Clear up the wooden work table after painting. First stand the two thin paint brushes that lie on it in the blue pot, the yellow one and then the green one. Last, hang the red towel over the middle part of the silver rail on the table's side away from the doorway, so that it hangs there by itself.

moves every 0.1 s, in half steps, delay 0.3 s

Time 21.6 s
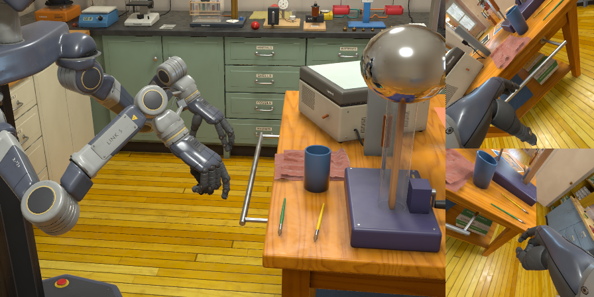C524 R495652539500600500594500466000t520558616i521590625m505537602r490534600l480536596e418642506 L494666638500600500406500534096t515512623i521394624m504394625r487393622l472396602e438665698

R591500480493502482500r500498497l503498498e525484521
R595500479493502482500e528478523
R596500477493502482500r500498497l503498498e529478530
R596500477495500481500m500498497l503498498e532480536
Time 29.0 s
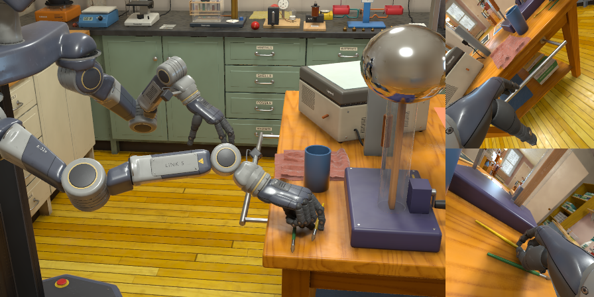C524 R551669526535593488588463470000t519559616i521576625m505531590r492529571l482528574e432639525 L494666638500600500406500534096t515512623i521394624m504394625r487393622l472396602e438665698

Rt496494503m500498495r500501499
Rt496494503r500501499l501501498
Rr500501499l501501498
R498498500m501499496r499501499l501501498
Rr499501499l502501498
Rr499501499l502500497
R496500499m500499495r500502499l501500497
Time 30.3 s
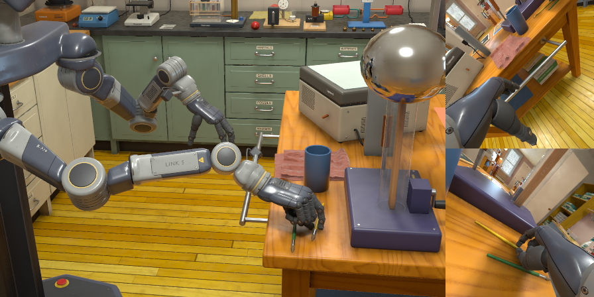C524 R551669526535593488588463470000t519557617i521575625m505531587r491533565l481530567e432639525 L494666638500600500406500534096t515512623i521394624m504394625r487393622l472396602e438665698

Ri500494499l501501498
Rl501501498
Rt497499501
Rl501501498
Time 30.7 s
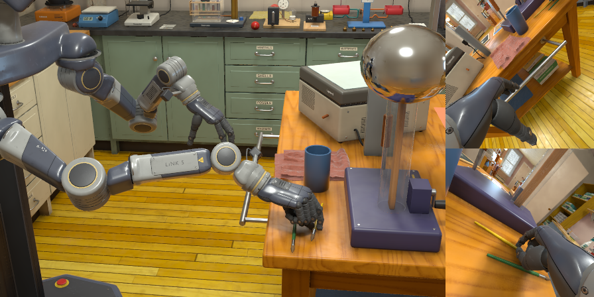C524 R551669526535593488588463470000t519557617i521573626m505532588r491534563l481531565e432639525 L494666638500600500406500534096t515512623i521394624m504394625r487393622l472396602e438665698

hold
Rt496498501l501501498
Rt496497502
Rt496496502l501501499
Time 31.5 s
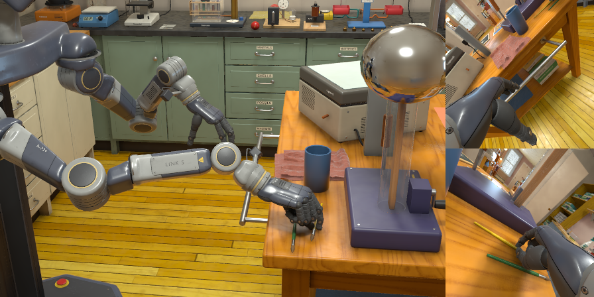C524 R551669526535593488588463470000t519557618i522572626m505533588r491534563l481533561e432639525 L494666638500600500406500534096t515512623i521394624m504394625r487393622l472396602e438665698

R496486499t501502497l500501499
R496484499t501503497i500497499
R498482500t500502498i500498500r500500501l501501498
R498484500l501501499
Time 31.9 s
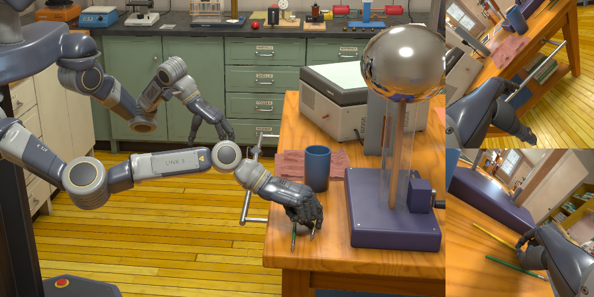C524 R551668526535593488588463470000t518556618i521569626m505532588r491535563l480533561e433639525 L494666638500600500406500534096t515512623i521394624m504394625r487393622l472396602e438665698

R498488500t499500500l501501499
hold
hold
hold
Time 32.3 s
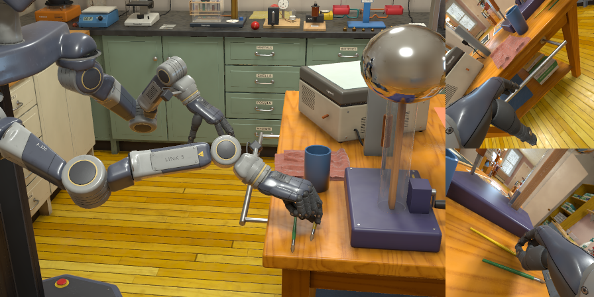C524 R551665526535593488588463470000t520558616i522567626m505532587r491535563l480535559e433637525 L494666638500600500406500534096t515512623i521394624m504394625r487393622l472396602e438665698

Ri499504500
Ri499506500
Ri499506500
Ri500506500
Ri500507500
Rt499499501i500507500
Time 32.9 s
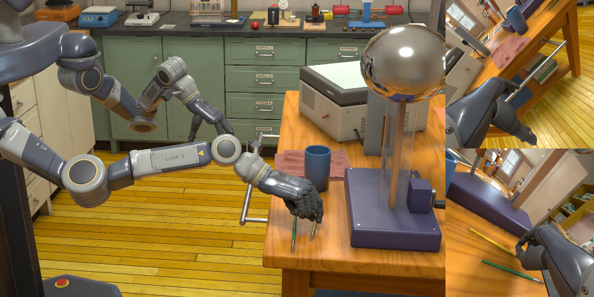C524 R551664526535593488588463470000t520559615i521572626m505533587r491535563l480535559e433637525 L494666638500600500406500534096t515512623i521394624m504394625r487393622l472396602e438665698

Ri500507500
Ri500506500
Ri500505499
hold
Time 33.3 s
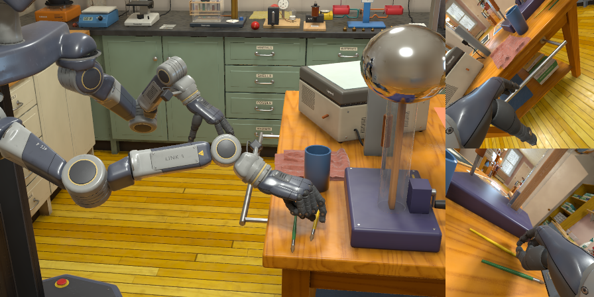C524 R551664526535593488588463470000t520559616i521580626m505533587r491535563l480535559e433637525 L494666638500600500406500534096t515512623i521394624m504394625r487393622l472396602e438665698

Ri500502500
hold
R494498497
R475500489499496496500
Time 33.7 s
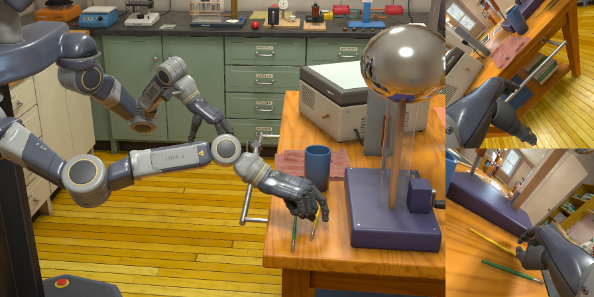C524 R551664526535593488588463470000t521559616i521587625m505533588r491535563l480535559e433637525 L494666638500600500406500534096t515512623i521394624m504394625r487393622l472396602e438665698

R455502482497490493500
R441504477497486491500
R441506477497486491500
R456512484499490494500
R477516492
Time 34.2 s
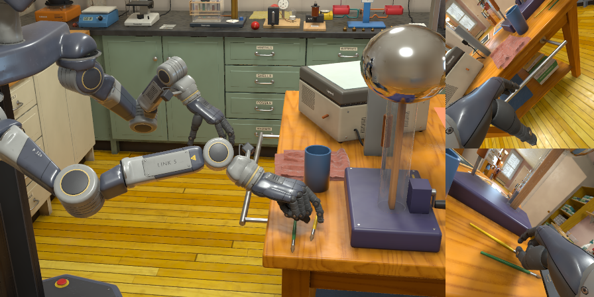C524 R546665524537592488588461474000t521559616i521587625m505533588r491535563l480535559e428642519 L494666638500600500406500534096t515512623i521394624m504394625r487393622l472396602e438665698

R491518496
R496516499500500500500
R496510499
hold
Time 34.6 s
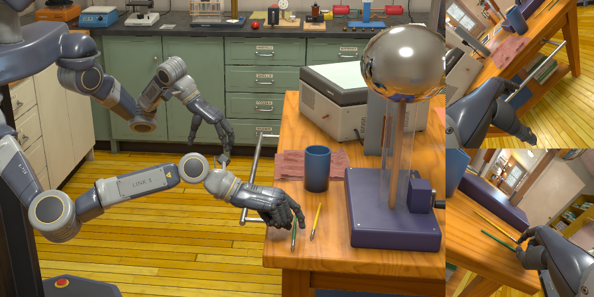C524 R537668520543590490588456480000t521559616i521587625m505533588r491535563l480535559e418651511 L494666638500600500406500534096t515512623i521394624m504394625r487393622l472396602e438665698

R498498500
hold
Ri500493500
Ri501492500
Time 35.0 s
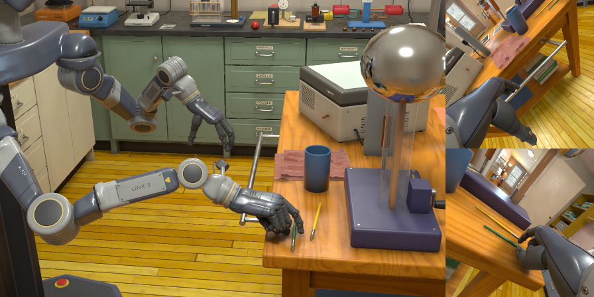C524 R537670520543590490588456480000t521559616i521587625m505533588r491535563l480535559e417652511 L494666638500600500406500534096t515512623i521394624m504394625r487393622l472396602e438665698

Ri501493500
Ri500494500
Ri500494500
Ri500495500
Ri500495500
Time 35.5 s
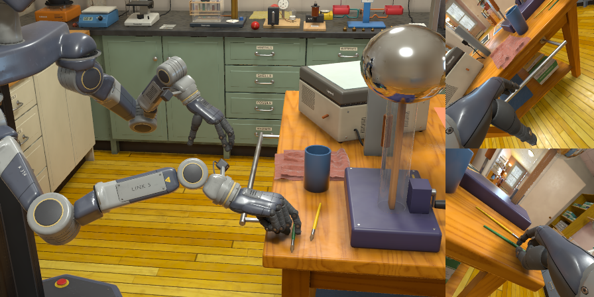C524 R537670520543590490588456480000t521559616i521579625m505533588r491535563l480535559e417652511 L494666638500600500406500534096t515512623i521394624m504394625r487393622l472396602e439665698

Ri500495500
Rt497499500i499494499
Rt495498501i499493499
Rt494497501i499493498
Rt494498501
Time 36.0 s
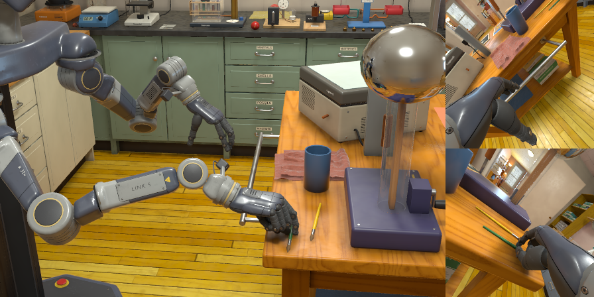C524 R537669520543590490588456480000t520558616i521572626m505533588r491535563l480535559e417652511 L494666638500600500406500534096t515512623i521394624m504394625r487393622l472396602e438665698

Rt494499501i501494499
R498500502t495501500
R498500510
R498502522
R499502538
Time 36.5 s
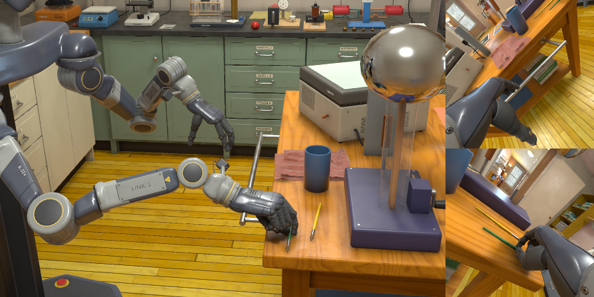C524 R537669521543590490588456480000t518557617i521571625m505532587r491535563l480535559e417652511 L494666638500600500406500534096t515512623i521394624m504394625r487393622l472396602e438665698

R499502551e512500514
R500502555
R500502557
R498502558
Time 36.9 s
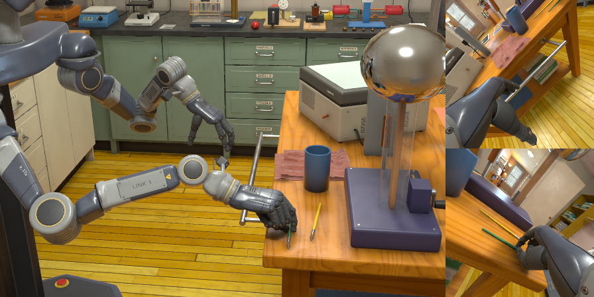C524 R537669526543590490588456480000t518557617i521570625m505533587r491535563l480535559e419652514 L494666638500600500406500534096t515512623i521394624m504394625r487393622l472396602e439665698

R498502558
R498502557
R499502553
R498502542
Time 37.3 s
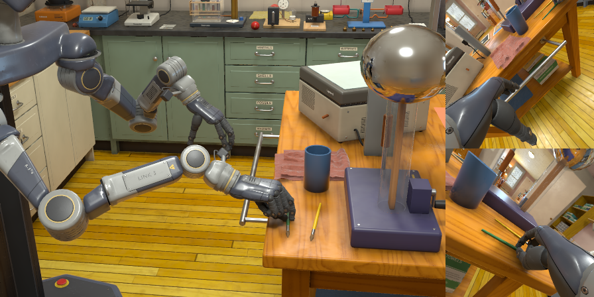C524 R537669537543590490588456480000t518557617i521570625m505533587r491535563l480535559e421653517 L494666638500600500406500534096t515512623i521394624m504394625r487393622l472396602e439665698

R499502528
R499502516
hold
hold
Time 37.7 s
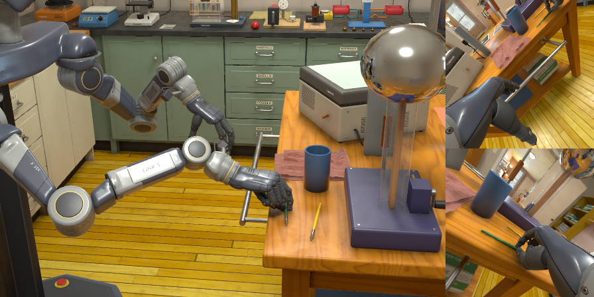C524 R537669548543590490588456480000t518557617i522570625m505533587r491535563l480535559e424653523 L494666638500600500406500534096t515512623i521394624m504394625r487393622l472396602e439665698

hold
Rt502500499i500507500
Rt502499500i499508501
Rt502498500i499508500
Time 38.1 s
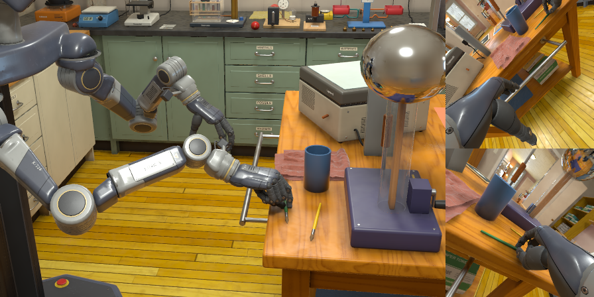C524 R537669550543590490588456480000t518557617i522570625m505533587r491535563l480535559e424653523 L494666638500600500406500534096t515512623i521394624m504394625r487393622l472396602e439665698

Rt499497502i500508500
Rt497497502
Rt495498502i501506500
Rt494498501
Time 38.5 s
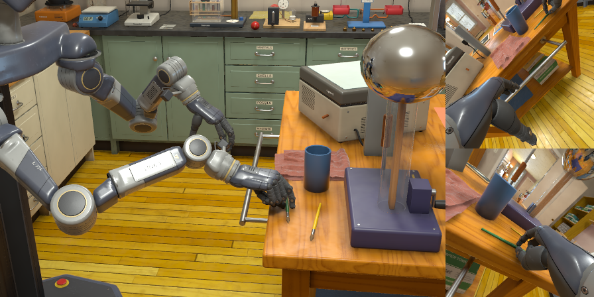C524 R537670550543590490588456480000t521558616i521579626m505533587r491535563l480535559e424654523 L494666638500600500406500534096t515512623i521394624m504394625r487393622l472396602e439665698

Rt493498501
Rt493497501
Rt493496502
hold
Rt494496502
R498498498t495495502
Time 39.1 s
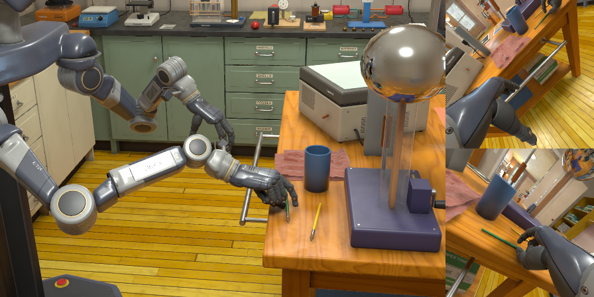C524 R537669550543590490588456480000t518558617i522586626m505533587r491535563l480535559e424653523 L494666638500600500406500534096t515512623i521394624m504394625r487393622l472396602e439665698

R499486496t496495501e503488492
R500472490
R514468468500504500500t499500500
R529476442500508500500t500501500
R537488428500510500500t500502500i499500500
R540496424500512498500
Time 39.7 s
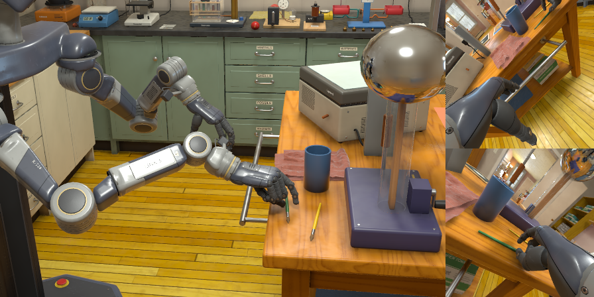C524 R538666548543590490588456480000t518556617i522586626m505532587r491535563l480535559e426650522 L494666638500600500406500534096t515512623i521394624m504394625r487393622l472396602e439665698

R531502439500510498500t499500499
R520506455500508498500
R511512474
R504518489
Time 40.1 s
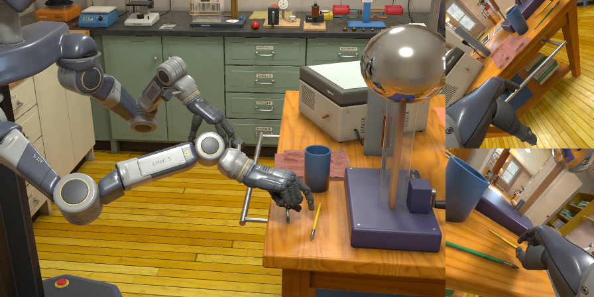C524 R546664534541590487586456474000t520558617i521586626m505533587r491535563l480535559e428646522 L494666638500600500406500534096t515512623i521394624m504394625r487393622l472396602e439665698

R501520496
R498518498
R496512499
hold
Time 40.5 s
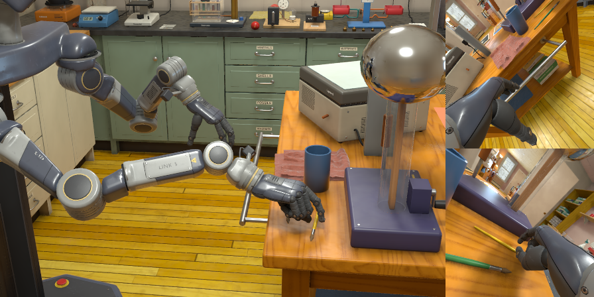C524 R549667527541590486585456471000t520558615i521586626m505533587r491535563l480535559e429644523 L494666638500600500406500534096t515512623i521394624m504394625r487393622l472396602e439665698

hold
hold
hold
Ri500493500
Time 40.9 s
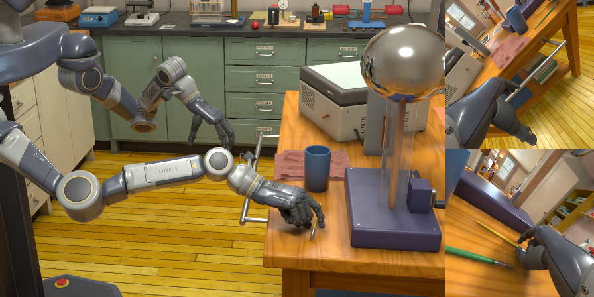C524 R549670527542590485585456471000t520558615i521586626m505533587r491535563l480535559e429646524 L494666638500600500406500534096t515512623i521394624m504394625r487393622l472396602e439665698

Ri500492500
Ri500493500
Ri500494500
Ri500494500
Ri500494500
hold
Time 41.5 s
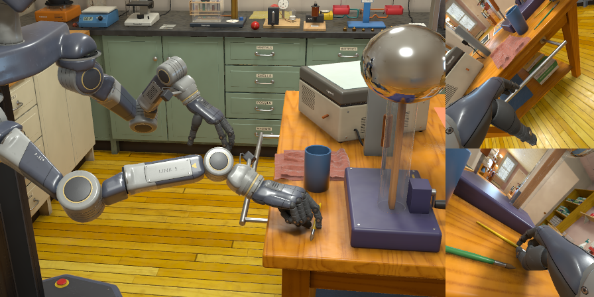C524 R549670527542590485585456471000t520558615i521577626m505533587r491535563l480535559e429646524 L494666638500600500406500534096t515512623i521394624m504394625r487393622l472396602e439665698

Rt498500501i500495500
Rt497501500i500494499
Rt496503500
Rt495503500i501495499
Rt495502500
R496500497t494500500i500496499
R490500490500502500500t494498500
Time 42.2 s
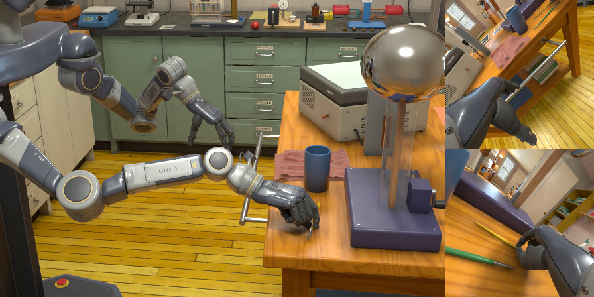C524 R549669527542590485585456471000t519558617i522572626m505533588r491535563l480535559e429646524 L494666638500600500406500534096t515512623i521394624m504394625r487393622l472396602e439665698

R481502482500504500500e491502484
R471500479500508500500
R462500477500510500500
R456502484500508500500t501501499i499500500
R455500492500508502500t502500499
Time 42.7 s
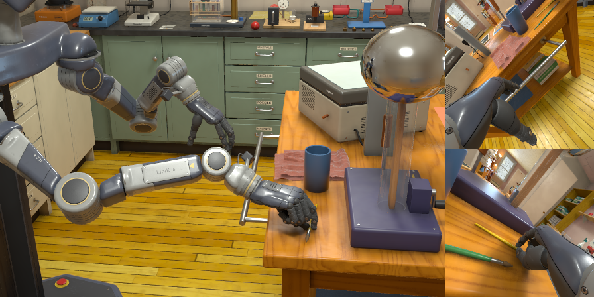C524 R548669526542590485584456470000t518557617i521571626m505533587r491535563l480535559e428646522 L494666638500600500406500534096t515512623i521394624m504394625r487393622l472396602e438665698

R462500499500506502500
R471500501500504500500t499498500i499497499
R484498501t497497501i500495499
R494498501502502500500t496498501i500495499
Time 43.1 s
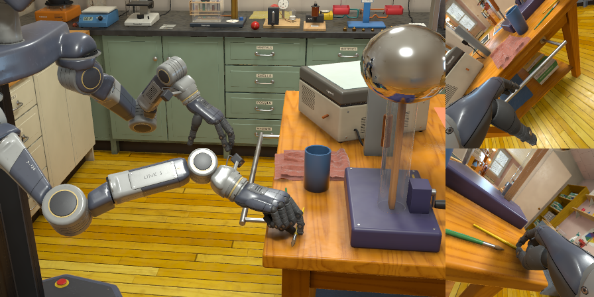C524 R539669522540590482582456464000t520558616i521573626m505533587r491535563l480535559e422651517 L494666638500600500406500534096t515512623i521394624m504394625r487393622l472396602e438665698

hold
R500500500
Rt499502500i500505500
Rt499503500i499508501
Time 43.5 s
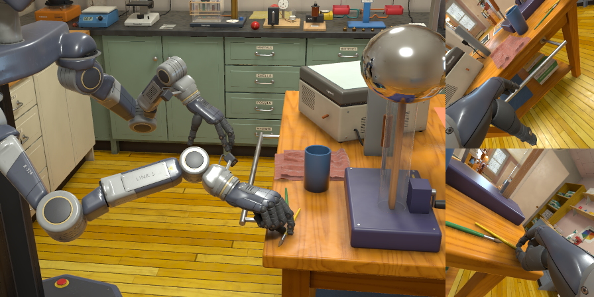C524 R535669522540590481581456462000t520557616i521571625m505532587r491535563l480535559e420653516 L494666638500600500406500534096t515512623i521394624m504394625r487393622l472396602e438665698

Rt498504499i499508501
Rt497501500i499507500
Rt496499501i500505500
Rt495497501i501505499m500500499
